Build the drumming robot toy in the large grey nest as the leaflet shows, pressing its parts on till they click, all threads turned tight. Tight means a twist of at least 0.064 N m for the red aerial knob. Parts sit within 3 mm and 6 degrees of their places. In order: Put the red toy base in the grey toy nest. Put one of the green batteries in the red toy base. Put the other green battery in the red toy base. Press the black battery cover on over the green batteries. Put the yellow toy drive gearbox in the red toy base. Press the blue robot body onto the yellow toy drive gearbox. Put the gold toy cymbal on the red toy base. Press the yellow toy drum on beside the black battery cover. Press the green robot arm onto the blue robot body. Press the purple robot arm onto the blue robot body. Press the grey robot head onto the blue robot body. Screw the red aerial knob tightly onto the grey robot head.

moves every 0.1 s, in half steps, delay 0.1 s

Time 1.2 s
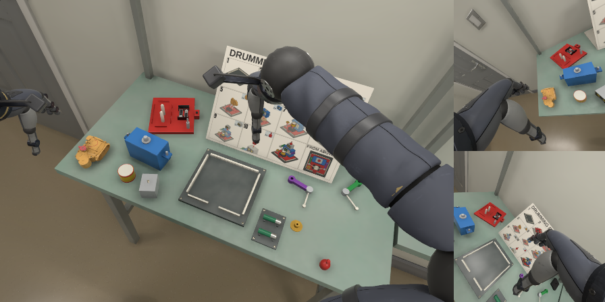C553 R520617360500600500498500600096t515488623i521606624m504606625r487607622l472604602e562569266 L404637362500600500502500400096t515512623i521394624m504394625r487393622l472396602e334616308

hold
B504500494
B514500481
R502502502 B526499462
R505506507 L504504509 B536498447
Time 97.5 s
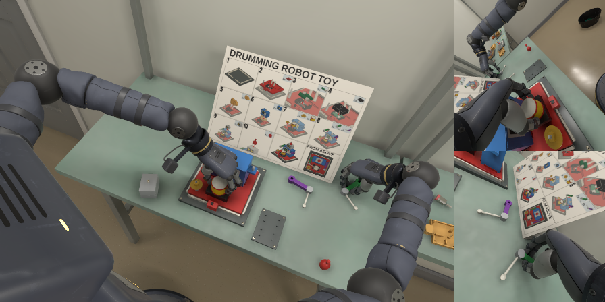C553 R602695365500600501442499581012t515534624i524561626m507562625r490540566l479539559e576649281 L504682356501600503407500537041t515483624i524427625m506427625r490458556l478459551e406615376

Rt500499500i500499500m500495500 Lt500502500i500495500r500501504
Rm500498500 Lr500501508l501502508
Rt501510497i499496498m499498498r500500499l500501499 Ll501501507
Rt502519494i499492497m499495497r500500497l501500497 Ll501500506
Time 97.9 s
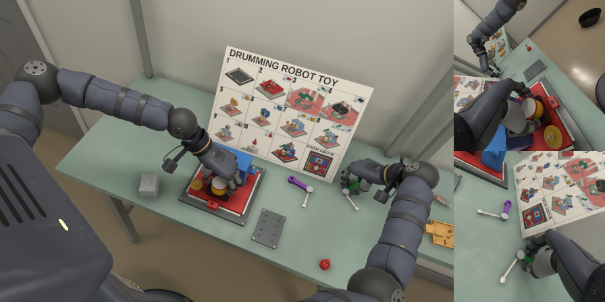C553 R602695365500600501442499581012t515532625i524559626m507559626r490540566l478539560e576649281 L504682356501600503407500537051t515487624i524421625m506421625r490459560l478461555e406615376

Rt502524491i498490496m499492496 Lr500500502l500500506
Rt502521492m500491496r500500497l501501497 Lr500500502l500499506
Ri498489496r500500497l501501497
hold
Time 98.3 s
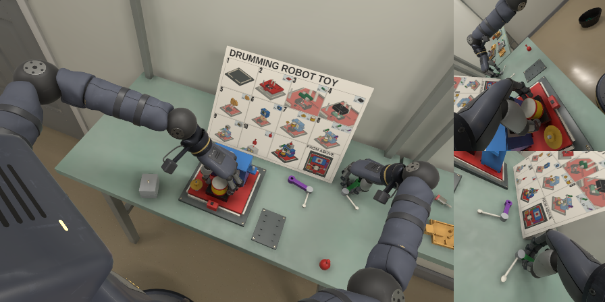C553 R602695365500600501442499581008t515536624i523559625m506559625r490540563l479539557e576649281 L504682356502600504407500537051t515486624i524421625m506421625r490459565l479462562e405614376

Rr500500497l500500498 Ll500498501
hold
R502496500r500501497l500500498 L500498500
R502468500 L500472500
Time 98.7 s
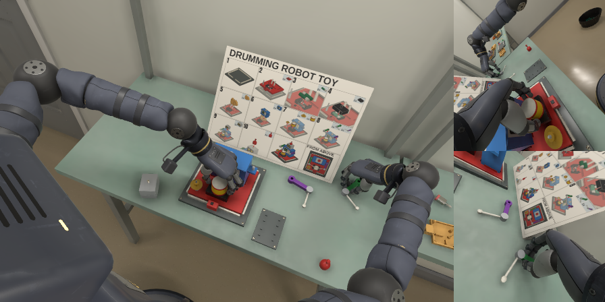C553 R602695365500600501442499581008t515536624i524559625m507559625r490540560l479540554e576649281 L504682356502600504407501537051t515486624i524421625m506421625r490459566l479460563e405614376

R500434500 L494442501t500504500i500495500m500495500l500500499
R498402500r500501498l500501499e515458499 L465428501500494500500
R496386499 L432432502498486502500l500501498
R486380499 L403454507498478502500l500500498
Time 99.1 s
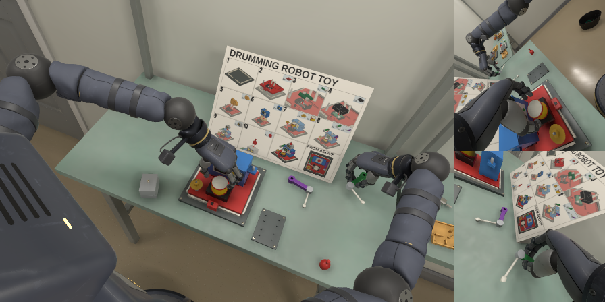C553 R602683365500600501442499581008t515536624i524559625m507559625r490541558l479540552e578644281 L501672356501600503406500535056t515489624i524418625m506417625r490459566l479460563e401609375

R471392500500498500500r499501499l500501499 L388480508498476502500e382476478
R436424503500490500500 L384496509498474502500l500500498e378488469
R403460507500484500500 L384502507498474502500e380498459
R385484505500482500500 L386508507498476502500
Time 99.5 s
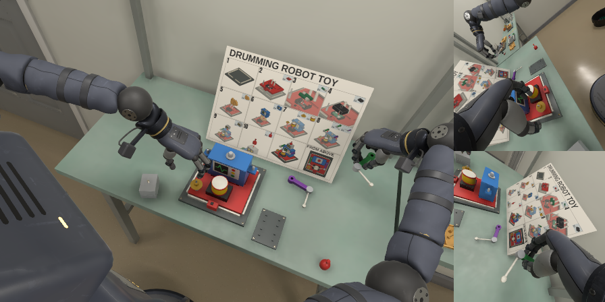C553 R595661365500600501439499579008t515536624i524559625m507559625r490542556l478542551e580638281 L479666358500600502402500519059t515490624i524416625m506416625r490459566l478460561e377604371

R378490506502484500500 L394516507498476502500l501501499
R378494506502484502500e494518501 L420534504498482502500
R380496506500482502500 L449548502500490502500
R382498506500482500500 L477550501
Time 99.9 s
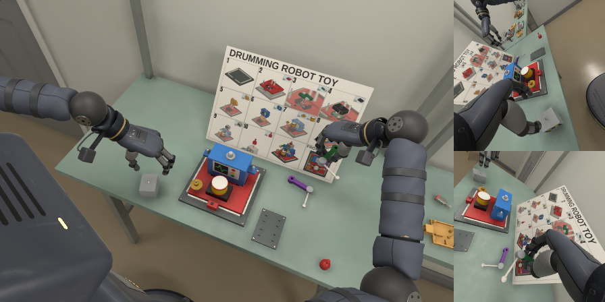C553 R566658366500600502429499570008t515536624i524559625m507559625r490542556l478542551e578643281 L456671359500600500400500501059t515490624i524416625m506416625r490459566l479461560e353610359

R382502506502484500500 L493542503
R380502506502484502500 L500524502
R381500504502482502500
R381500504502482500500
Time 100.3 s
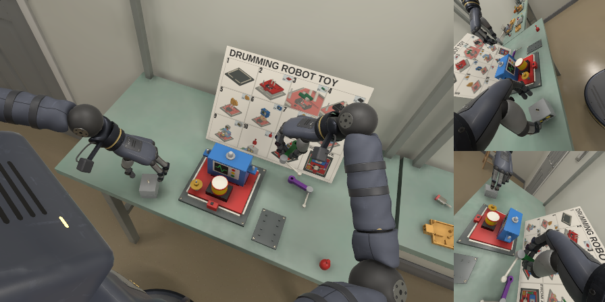C553 R544658368500600503421499562008t515536624i524559625m507559625r490542556l478542551e575646285 L454679359499600500400499500059t515490624i524416625m506416625r490459566l479461560e353612360

R380502506500484500500
R380502506500484500500
R380506506502482500500
R383508505502482500500
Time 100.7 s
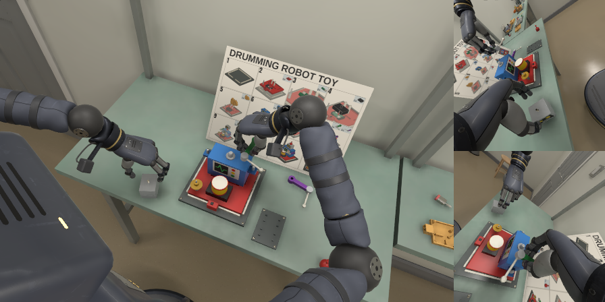C553 R518658369500600503414499551008t515536624i524559625m507559625r490542556l478542551e568649295 L454678359499600501400499500059t515490624i524416625m506416625r490459566l479461560e353612360

R389510504502482502500
R409524504502486502500
R436540503502492500500e474516517
R467544501
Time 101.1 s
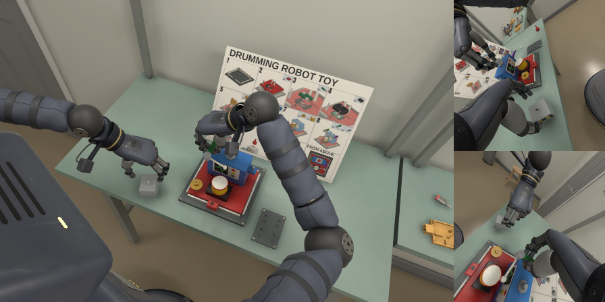C553 R495661370499600504408498540008t515536624i524559625m507559625r490542556l478542551e558651304 L454678359499600501400499500059t515490624i524416625m506416625r490459566l479461560e353612360

R490538500
R500522500500500502500
hold
R500500500m499490495r500501499
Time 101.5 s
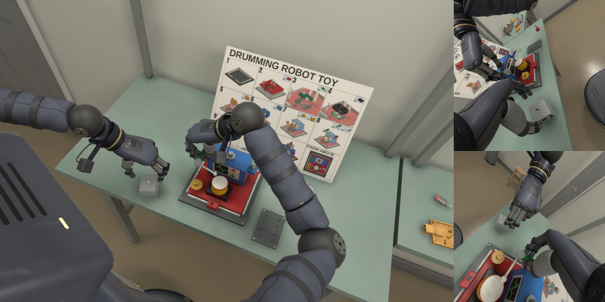C553 R491669370499600504408497539008t515536624i524559625m507559625r490542556l478542551e557655304 L454678359499600501400499500059t515490624i524416625m506416625r490459566l479461560e353612360

hold
hold
R502504500498502498500
R502508500
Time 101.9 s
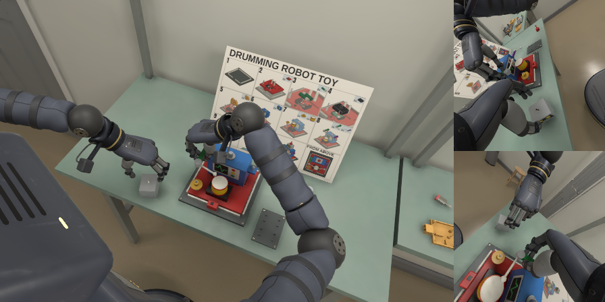C553 R491669370499600504408497539008t515536624i524559625m507559625r490543556l478542551e557655304 L454678359499600501400499500059t515490624i524416625m506416625r490459566l479461560e353612360

R500508500
R500506500
R500504502
hold
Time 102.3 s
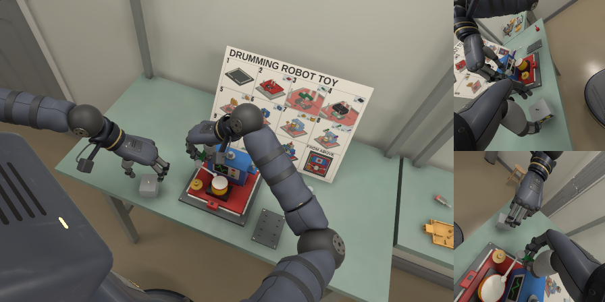C553 R491671370500600504408498540008t515536624i524559625m506559625r490543556l478542551e557655304 L454678359499600501400499500059t515490624i524416625m506416625r490459566l479461560e353612360

R498502498
R499504496
R500506498
R500508500
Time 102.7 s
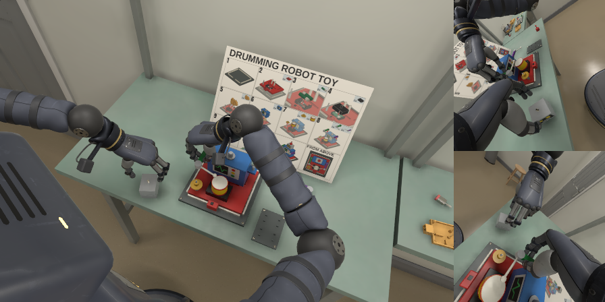C553 R491671370500600504408498540008t515536624i524559625m506559625r490543556l478542551e557656304 L454678359499600501400499500059t515490624i524416625m506416625r490459566l479461560e353612360

hold
hold
hold
hold
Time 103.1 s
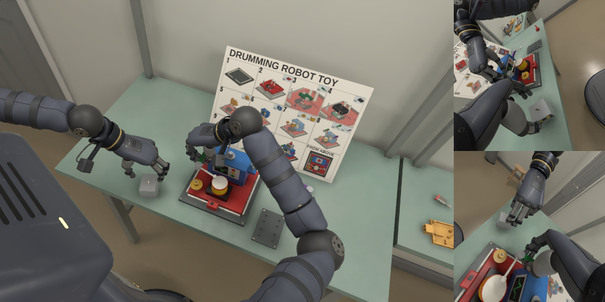C553 R491672370500600504408498540008t515536624i524559625m506559625r490543556l478542551e557656303 L454678359499600501400499500059t515490624i524416625m506416625r490459566l479461560e353612360

hold
R502506502493500503500
R502512502487498505500t502515495i499492498m499493497
Rt501505499i500497499m500497499
Rt500499500i500501500m500501500
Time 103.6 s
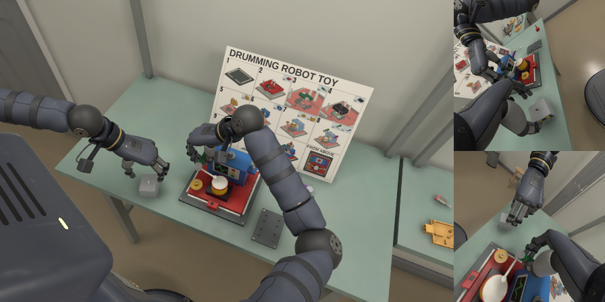C553 R491674370498600498408499539008t515536624i524559625m506559625r490543556l478542551e556656304 L454678359499600501400499500059t515490624i524416625m506416625r490459566l479461560e353612360

Rt500498500i500502500m500502500
Rt500497500i500504500m500504500
Rt500496500i500504500m500504500
Rt500493500i500506500m500507500r500498504l500498504
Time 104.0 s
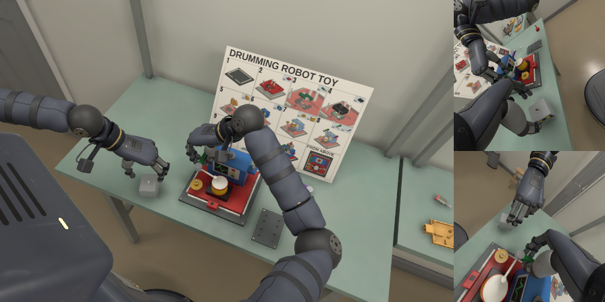C553 R491674370497600498408499539014t515533624i524562625m506562625r490543556l478542551e556656304 L454678359499600501400499500059t515490624i524416625m506416625r490459566l479461560e353612360

Ri500505500m500505500r500499504l500499503
Rr500498507l501498506
Rt500498500r500500504
R500498500498500498500r500500504l500500503
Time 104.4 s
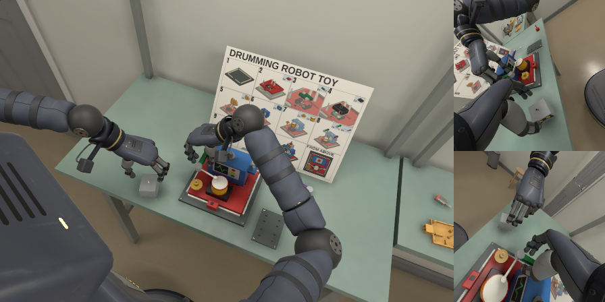C553 R491674370497600498408499539026t515527624i524567625m506568625r490541562l479539556e556656304 L454678359499600501400499500059t515490624i524416625m506416625r490459566l479461560e353612360

R498488502494500489500r500500502l500500502
R495474503490498478500r500500502l500500502
R496468507488498469500
R503472513487498465500r500500501
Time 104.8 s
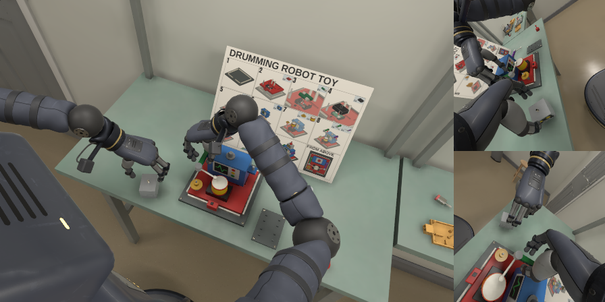C553 R491670371509599493408511538027t515526624i524567625m506568625r490541564l478539559e554652308 L454678359499600501400499500059t515490624i524416625m506416625r490459566l479461560e353612360

R519482524490498471500r500499501
R534490534494498480500
R534500532496498489500r500499501
R524504521
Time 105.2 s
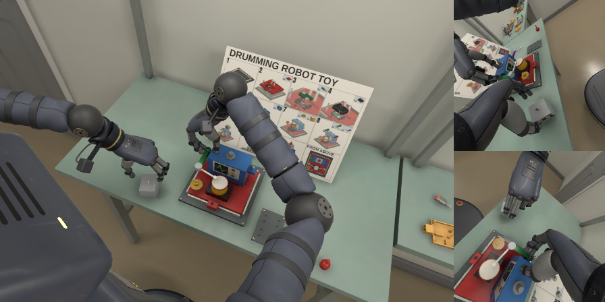C553 R496667376527595486412530536027t515526624i524567625m506568625r490540565l478539559e549642317 L454678359499600501400499500059t515490624i524416625m506416625r490459566l479461560e353612360

R512508511
R505510503
R500514500
R500512498
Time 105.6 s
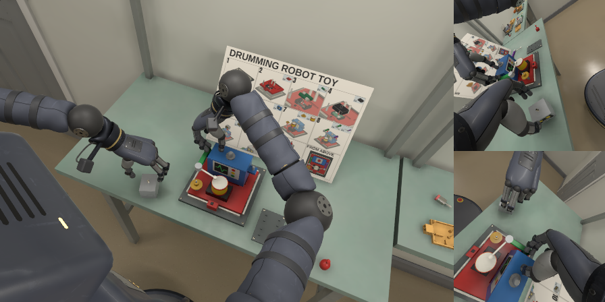C553 R499669378528595486412531535027t515526624i524567625m506568625r490540566l478539559e548641317 L454678359499600501400499500059t515490624i524416625m506416625r490459566l479461560e353612360

Ri500501500
R502508498
Ri500503501
Rm500501501
hold
Ri500504501
hold
Ri501505501
hold
R504518499
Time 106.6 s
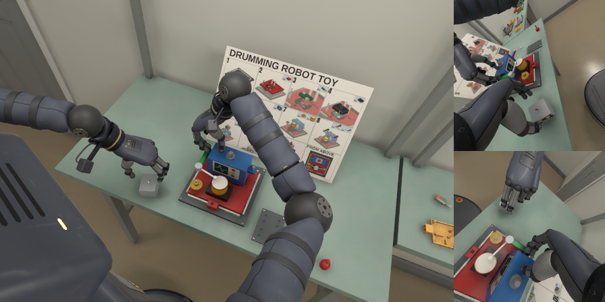C553 R499669378527595487411530535026t515526624i523566625m506567625r490540566l478539559e548642317 L454678359499600501400499500059t515490624i524416625m506416625r490459566l479461560e353612360

R507530497i501506501
R509536496i501507502m500502501
R511540494m500504502
R513540495i502510503
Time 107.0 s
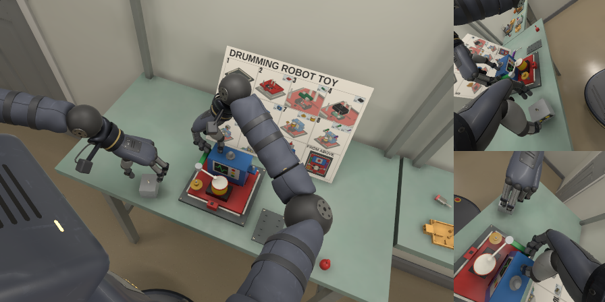C553 R498670378527596488411529536024t515526624i523564624m506565624r490540566l478539559e549642316 L454678359499600501400499500059t515490624i524416625m506416625r490459566l479461560e353612360

Ri502511503m500506502
Ri502513504m501507503
Ri502514504m501508503
R513536497i503515504m501509503
R507520497i503516504m501509503
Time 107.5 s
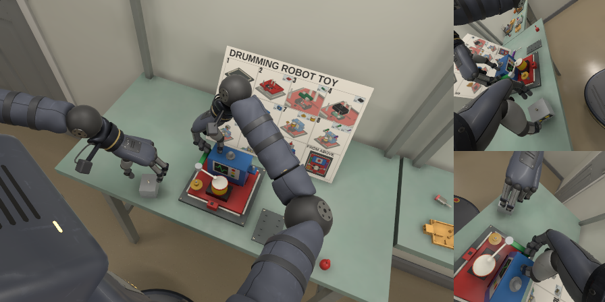C553 R498670378526596489411528536023t515526624i523563624m506565624r490540566l478539559e549643316 L454678359499600501400499500059t515490624i524416625m506416625r490459566l479461560e353612360

R502500500i503517503m501509503
R502472500i503516503m501508503e500468510
R506446499498504498500i503515502m500506502e513446507
R527440495502520500500i500500499m499498499e533452490
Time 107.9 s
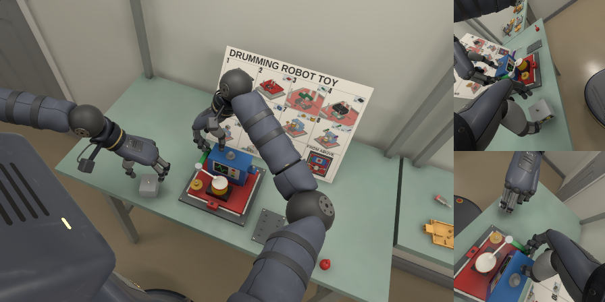C553 R499666378527595486412531536035t515526624i525578628m507574627r490540566l478539559e549640317 L454679359499600501400499500059t515490624i524416625m506416625r490459566l479461560e353612360

R549454490505538505500i498491498m499495498e547480471
R570474488504552509500i498489498m500494498
R580488486506560509500i499492499m500497499
R585494485509562508500
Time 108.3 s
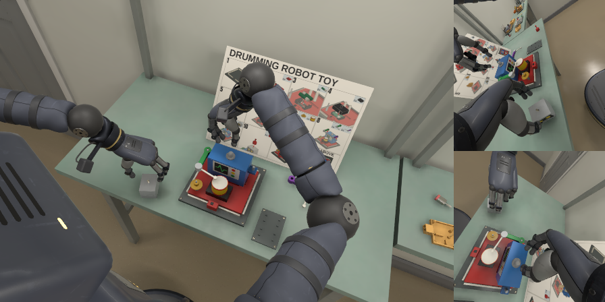C553 R510658376519597482425526561029t515526624i524571626m506569626r490540566l478539559e558634312 L454678359499600501400499500059t515490624i524416625m506416625r490459566l479461560e353612360

R585494485509562506500
R583496484509562504500
R585498485509562504500
R585500485509562504500
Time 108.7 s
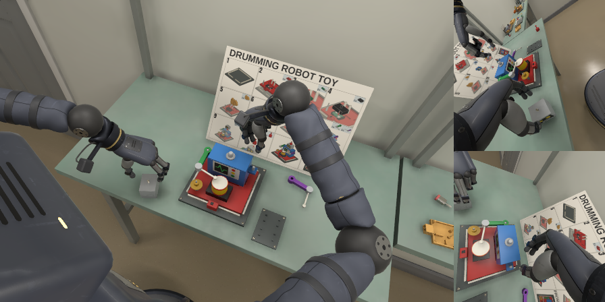C553 R527657373506598483460518590028t515526624i524568626m506568625r490540566l478539559e570637298 L454678359499600501400499500059t515490624i524416625m506416625r490459566l479461560e353612360

R583500482510562502500
R581502482510560500500
R583504484511560498500
R583506484509562498500
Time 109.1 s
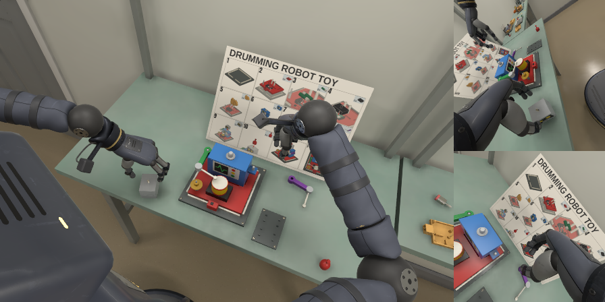C553 R545657369498600490504510599028t515526624i524568626m506568625r490540566l478539559e577638285 L454678359499600501400499500059t515490624i524416625m506416625r490459566l479461560e353612360

R581508484509562496500
R577520485509562494500e513500466
R568534485509558494500
R547566489507538497500
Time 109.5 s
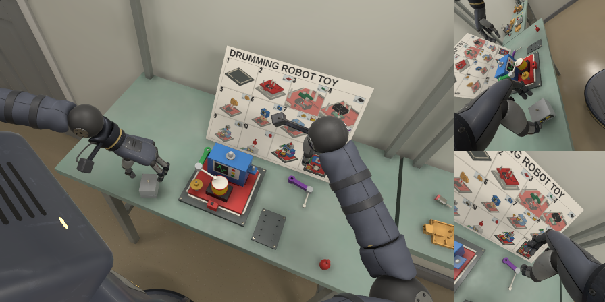C553 R562660367499600498548502588028t515526624i524568626m506568625r490540566l478539559e581639277 L454678359499600501400499500059t515490624i524416625m506416625r490459566l479461560e353612360

R524594495
R508598500500502500500
R502584500
R500564500
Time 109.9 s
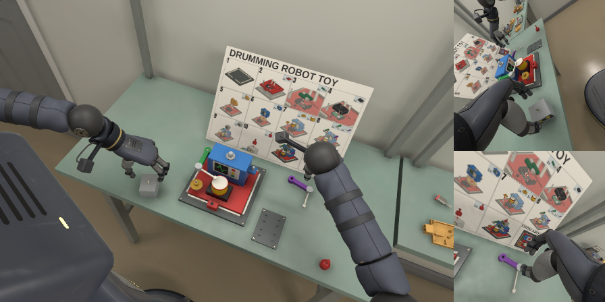C553 R567678366499600500558500582028t515526624i524568626m506568625r490540566l478539559e581645271 L454678359499600501400499500059t515490624i524416625m506416625r490459566l479461560e353612360

R498544500
R498522500
R500508500
hold
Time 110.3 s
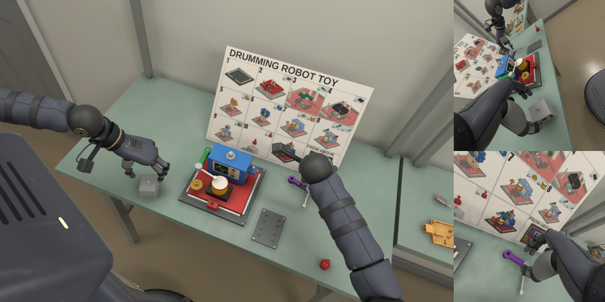C553 R567686366499600500557500582028t515526624i524568626m506568625r490540566l478539559e580649269 L454678359499600501400499500059t515490624i524416625m506416625r490459566l479461560e353612360

hold
hold
R498520500
R498540500t500504500i500496500m500496500
R500542500t500505499i499497499m500497499e499508496
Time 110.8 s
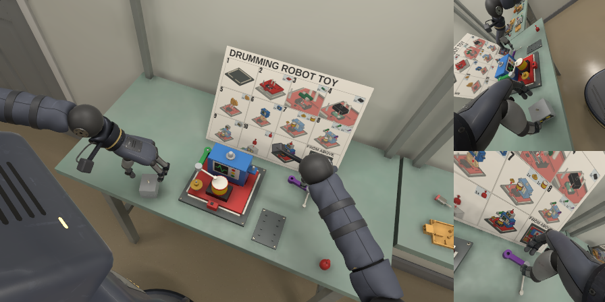C553 R567688366499600500557500582028t515526624i524568626m506568625r490540566l478539559e580650269 L454678359499600501400499500059t515490624i524416625m506416625r490459566l479461560e353612360

R500528500t500502500i500496500m500497500
R500514500t500504500i500495500m500495500
Ri500496500
Rt500504500i500495500m500495500
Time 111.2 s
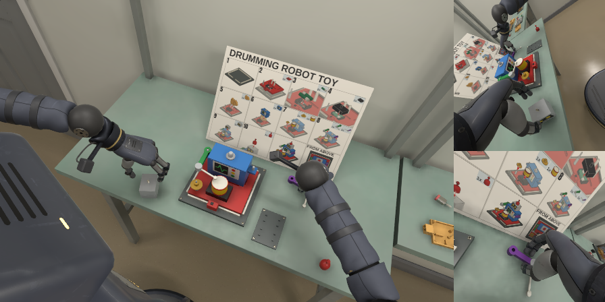C553 R567695366499600500557500582020t515529624i524564625m506565625r490540566l478539559e580651268 L454678359499600501400499500059t515490624i524416625m506416625r490459566l479461560e353612360

Rt500504500i500495500m500495500
Rt500504500i500495500m500495500
Rt500499500i500494500m500495500
Rt500505499i499497499m500498499
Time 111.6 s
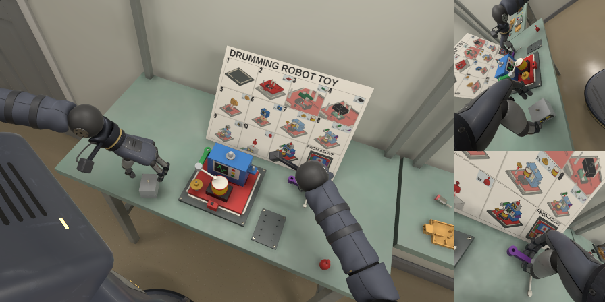C553 R567695366499600500557500582011t515533625i524558626m506559626r490540566l478539559e580651268 L454678359499600501400499500059t515490624i524416625m506416625r490459566l479461560e353612360

Rt501514496i498495498m500495497r500501498l501500498
Rt502523491i498493496m499493495r500500497
Rt503523491i498491496m499491495l501501497
Ri498489496m499489495r500500497
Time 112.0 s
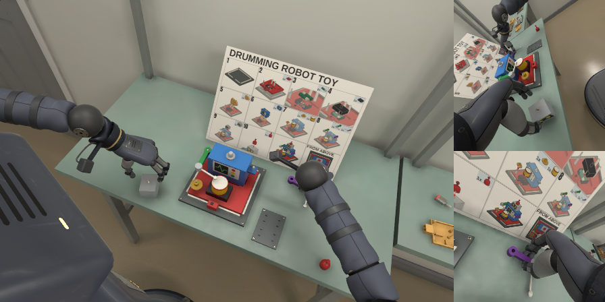C553 R567695366499600500557500582008t515534624i523557626m507558625r490541564l479539558e580651268 L454678359499600501400499500059t515490624i524416625m506416625r490459566l479461560e353612360

Rt502520493i498488496r500500497l501500498
Rl500500498
Rr500500497l500500498
R498496498
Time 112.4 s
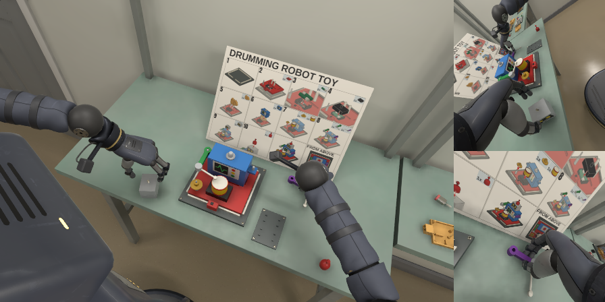C553 R567695366499600500557500582008t515535624i524557626m506558625r490540561l479540555e580651268 L454678359499600501400499500059t515490624i524416625m506416625r490459566l479461560e353612360

R496470499t503522492r500501497l500501498
R490440498500504500500
R478416496500518498500
R465406493500534498500r500501498l500501498
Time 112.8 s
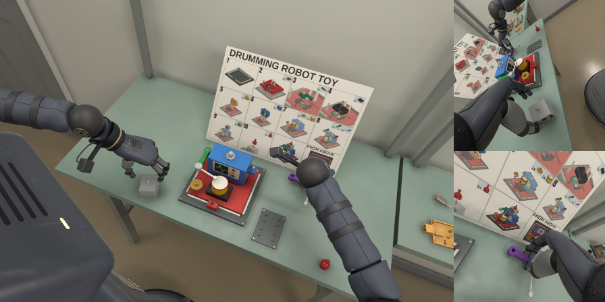C553 R566688365499600501558500581008t515535624i524557626m506557625r490541558l478541553e580649269 L454678359499600501400499500059t515490624i524416625m506416625r490459566l479461560e353612360

R455400493500546500500
R449404492500550500500e478472579 L500500500
R447424491500546498500r499501499e478462575
R447446491500542498500e487438565
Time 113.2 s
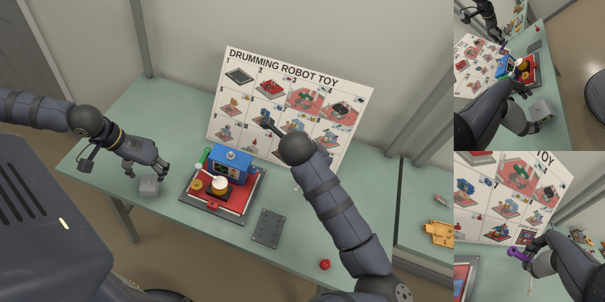C553 R557668364500600501580499560008t515535624i524557626m506557625r490542556l478542551e577645282 L454678359499600501400499500059t515490624i524416625m506416625r490459566l479461560e353612360

R447462491500542500500e495392556
R445474491500548500500e489358555
R439486488498554500500e470354559 Le498496500
R435502487498558498500e448378565
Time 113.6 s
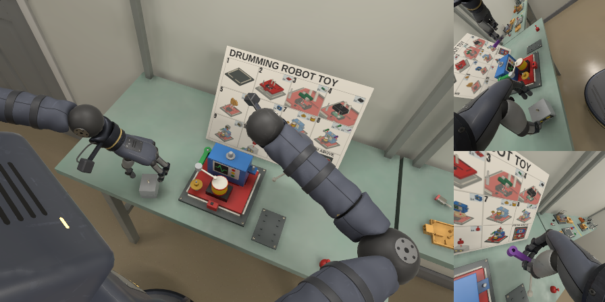C553 R546659362501600502595498532008t515535624i524557626m506557625r490542556l478542551e575625294 L454678359499600501400499500059t515490624i524416625m506416625r490459566l479461560e353612360

R435514487500560498500e436412564
R437520489500560498500e433438560
R441522488500558500500e434460554
R451520490500548500500e446480542
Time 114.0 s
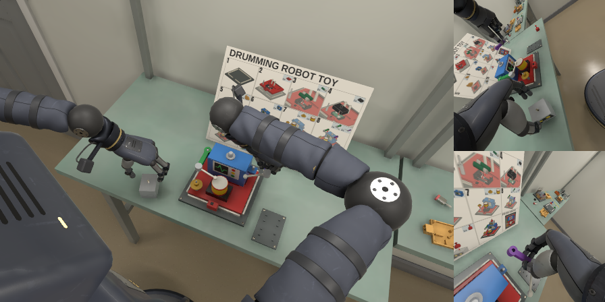C553 R532662359504600501599496489008t515535624i524557626m506557625r490542556l478542551e563604307 L454678359499600501400499500059t515490624i524416625m506416625r490459566l479461560e353612360

R463520492498538500500e459488530
R476524495498522500500e469488520
R486528497e479490512
R494520499e491492504
